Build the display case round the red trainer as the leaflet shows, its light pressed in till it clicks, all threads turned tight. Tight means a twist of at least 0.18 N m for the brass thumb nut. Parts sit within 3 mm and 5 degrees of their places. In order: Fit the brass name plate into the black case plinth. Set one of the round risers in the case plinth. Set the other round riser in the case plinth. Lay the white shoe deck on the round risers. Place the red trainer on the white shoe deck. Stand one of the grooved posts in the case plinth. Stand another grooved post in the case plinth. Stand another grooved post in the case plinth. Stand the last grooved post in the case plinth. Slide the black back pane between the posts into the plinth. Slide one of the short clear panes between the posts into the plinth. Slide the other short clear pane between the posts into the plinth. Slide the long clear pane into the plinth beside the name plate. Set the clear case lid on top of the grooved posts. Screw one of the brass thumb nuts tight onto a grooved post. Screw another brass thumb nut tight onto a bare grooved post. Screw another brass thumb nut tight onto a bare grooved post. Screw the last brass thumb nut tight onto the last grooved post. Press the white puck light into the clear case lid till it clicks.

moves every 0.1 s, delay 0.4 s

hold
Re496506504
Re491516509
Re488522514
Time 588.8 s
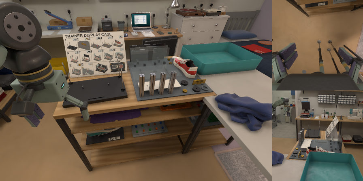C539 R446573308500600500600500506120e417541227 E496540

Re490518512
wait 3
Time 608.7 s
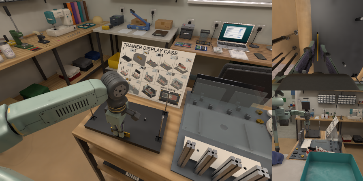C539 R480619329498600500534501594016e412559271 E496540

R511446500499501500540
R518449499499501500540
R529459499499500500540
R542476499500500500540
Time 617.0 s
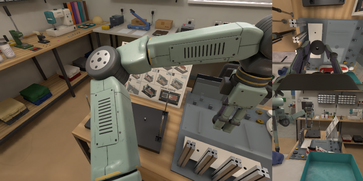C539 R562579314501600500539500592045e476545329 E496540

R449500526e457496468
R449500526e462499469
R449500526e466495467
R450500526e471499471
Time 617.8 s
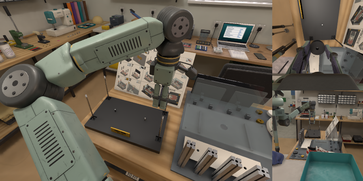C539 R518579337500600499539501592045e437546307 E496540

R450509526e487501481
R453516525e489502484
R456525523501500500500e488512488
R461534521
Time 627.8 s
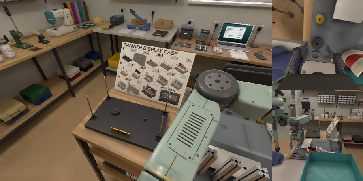C539 R622619263500600500526500597056e550557318 E496540

hold
hold
R500499500500500499482
hold
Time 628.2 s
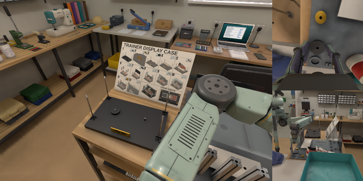C539 R622626263500600500526500597056e550560318 E496540

hold
hold
hold
hold
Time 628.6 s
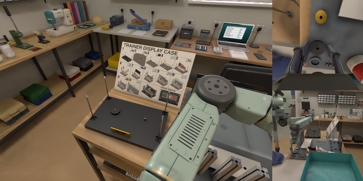C539 R622626263500600500526500597055e550560318 E496540

hold
R500500500500500500490
hold
hold
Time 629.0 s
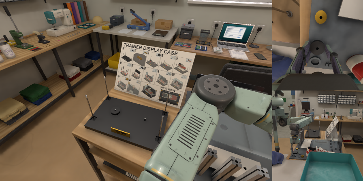C539 R622626263501600500526500597045e550560318 E496540

hold
hold
R500488500
R499474501
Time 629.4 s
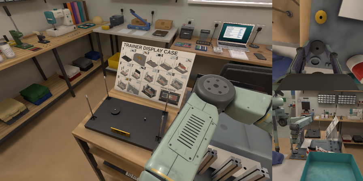C539 R622626263501600500526500597045e550560318 E496540

R497460502
R495450504
R491447508
R485448511
R478450516
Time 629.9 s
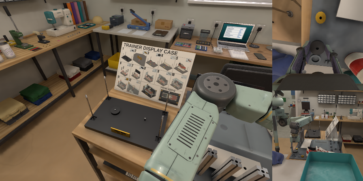C539 R622619263501600500526500597045e548555318 E496540

R472455520e472484509
R466464525
R462472529
R458480531
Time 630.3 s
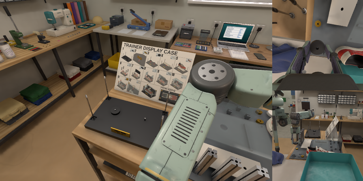C539 R618599266501600500526500597045e543547318 E496540

R455485533
R455493533
R453497534
R452500534
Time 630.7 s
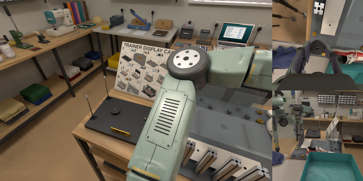C539 R602582278501600500526500597045e523541325 E496540

R454501534
R453501535e442505500
R453501535e440500494
R454500533e440496488
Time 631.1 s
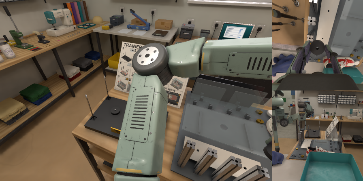C539 R585579290501600500526500597045e507543330 E496540

R454501533e443500485
R454501533e445498480
R454500534e449500478
R453500534e452497474
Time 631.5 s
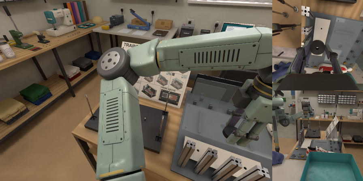C539 R563579306501600500526500597045e476546329 E496540

R454500534e458503476
R454501534e462502475
R454504533e466502474
R455509533e468499472
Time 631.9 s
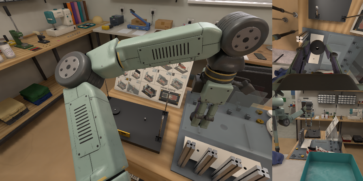C539 R545579318501600499526500597045e459546323 E496540

R458515531e473502475
R460525530e475512481
R465534526e479513484
R473543520e483509485
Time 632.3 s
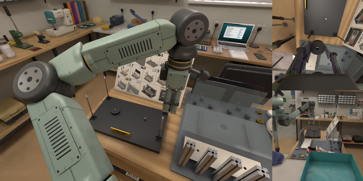C539 R525579333501600499526501597045e442547312 E496540

R480549514e486513489
R489547508e490522497
R495541505e493521500
R499530502
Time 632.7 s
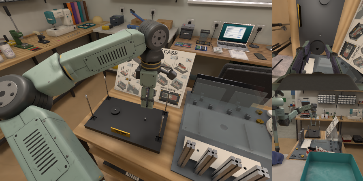C539 R508590345501600499526501597045e431551303 E496540

R499519500
R500508500
R500502500
hold
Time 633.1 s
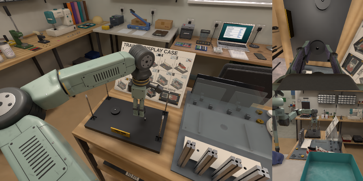C539 R502611349500600499526501597045e426559300 E496540

hold
hold
hold
hold
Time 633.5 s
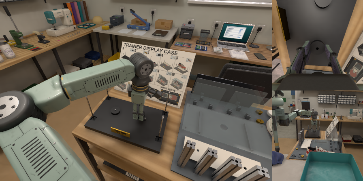C539 R502614349500600500526500597045e426560300 E496540

R506502498
R513504496
R516506496
R514506497
R508505498
R503504499
R501503499
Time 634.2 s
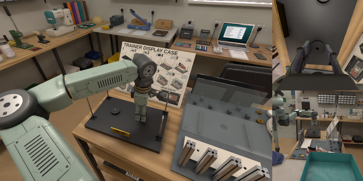C539 R506615348500600499526501597045e428560303 E496540

hold
R500500500
hold
hold
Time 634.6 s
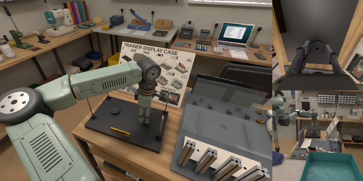C539 R508617348500600500526500597045e429560304 E496540

R499500501
R499501501
R499503500
R500505500
R500506500
R500506500
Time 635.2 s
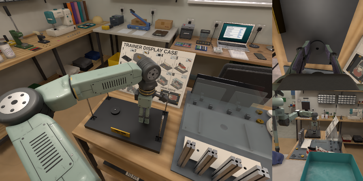C539 R508617348500600500526500597045e429561304 E496540

R500505500
R500505500
R500505500
R500505500
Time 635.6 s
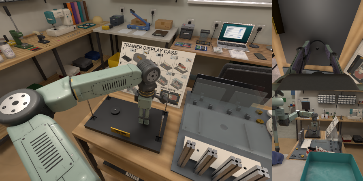C539 R508620348500600499526501597045e429562304 E496540

R500503500
hold
hold
R500501500500500500513
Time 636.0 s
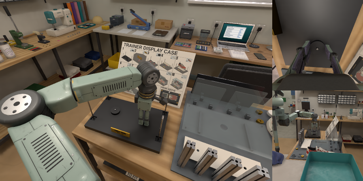C539 R508622348500600500526500597045e429563305 E496540

hold
hold
hold
hold
hold
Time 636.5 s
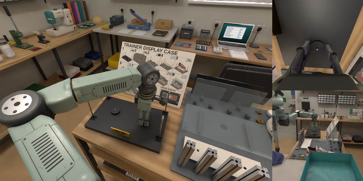C539 R508622348500600500526500597051e429563305 E496540

R500493500
R500482500
R500468500
R500455501
R500448500
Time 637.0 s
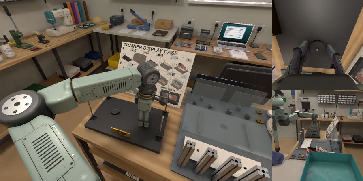C539 R508622348500600499526500597058e429562305 E496540

R502445498
R509448493500501500500
R520452487500502500500
R531463480500502500538
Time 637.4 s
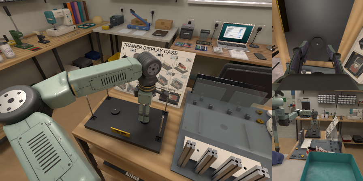C539 R508610348500600500526500597058e430557304 E496540

R540476475500503501500
R545488471499503501500
R548495469499503500500
R548500469500503499500e532500526
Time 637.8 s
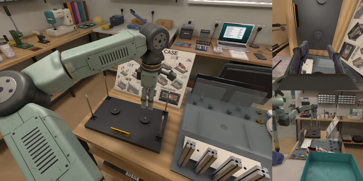C539 R514585344501600500528500596058e436543304 E496540

R548501468500503499500e535503527
R547501469499503500500e540503527
R547500469500504500500e544502525
R545500471500504499500e544499520
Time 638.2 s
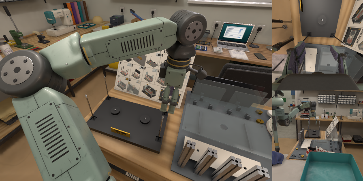C539 R530580334499600500531500595082e445537309 E496540

R540502474e541504518
R528504482499501499500e532511516
R515509490
R505509497500501500500
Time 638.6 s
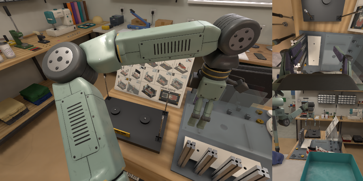C539 R550581320499600500535500593096e462538321 E496540

hold
hold
R500500500
hold
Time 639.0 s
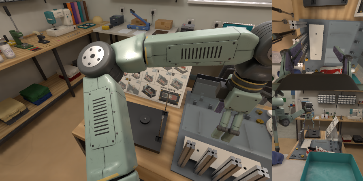C539 R563583312500600500538500593096e476541327 E496540

B500499502
B499496506
B499494509
B500495506
hold
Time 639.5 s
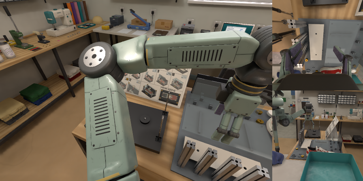C539 R563584312500600500538500592096e476541327 E496540

hold
hold
hold
hold
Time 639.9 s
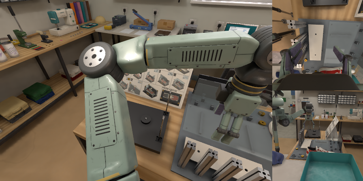C539 R563584312500600500538500592096e476541327 E496540

E499500
E483501
E456502
E426504
E410504
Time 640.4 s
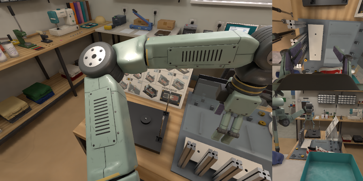C539 R563584312500600500538500592096e476541327 E496540

E417504
E444503
hold
hold
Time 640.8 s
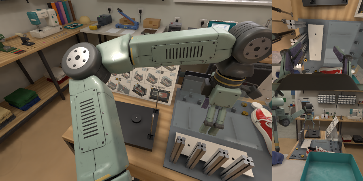C540 R547584323500600500520500598096e458541321 E486541

hold
hold
hold
hold
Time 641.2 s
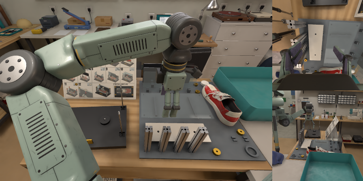C540 R524583332500600500497500600096e438540309 E472541

R511499498
R524499497500501500500
R537501495500502500500
R542506495500503500500e536508527
R539520495e533518529
